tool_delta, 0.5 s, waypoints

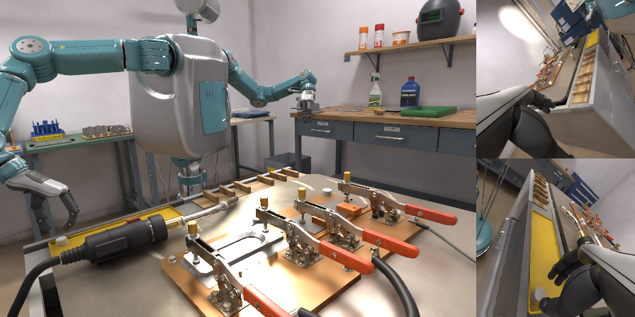R -437 289 623, 0 100 0, 100 0 5, 30, tips 15 24 124, 24 70 125, 6 70 125. L 286 165 1280, -3 98 -17, 16 18 97, 96, tips 15 12 123, 21 -106 124, 4 -106 125. Base. Camera 1119, -1 24 97, 100 6 0

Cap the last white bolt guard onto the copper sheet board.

R501501534500501501499t500500500i500500500m500500500 L500500500
